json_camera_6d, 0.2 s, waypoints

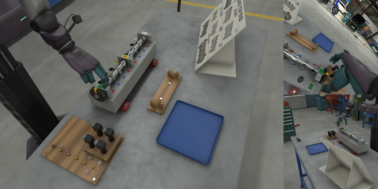R -168 -52 728, 7 66 75, 87 33 -36, 82, tips 15 -2 125, 24 95 125, 6 96 126, -10 40 66, -21 39 59. Base. Camera 1568, -5 -64 -76
{"arm": {"position": [-0.168, -0.052, 0.728], "rotation": [0.483, -0.680, 0.551, 0.873, 0.326, -0.363], "gripper": 0.082, "thumb": [0.015, -0.002, 0.125], "index": [0.024, 0.095, 0.125], "middle": [0.006, 0.096, 0.126], "ring": [-0.010, 0.040, 0.066], "little": [-0.021, 0.039, 0.059]}, "base": [0.000, 0.000, 0.000]}

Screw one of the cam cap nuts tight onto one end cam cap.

{"arm": {"position": [-0.188, -0.045, 0.696], "rotation": [0.454, -0.695, 0.558, 0.889, 0.317, -0.330], "gripper": 0.082, "thumb": [0.015, -0.002, 0.125], "index": [0.024, 0.095, 0.125], "middle": [0.006, 0.096, 0.126], "ring": [-0.010, 0.040, 0.066], "little": [-0.021, 0.039, 0.059]}, "base": [0.000, 0.000, 0.000]}
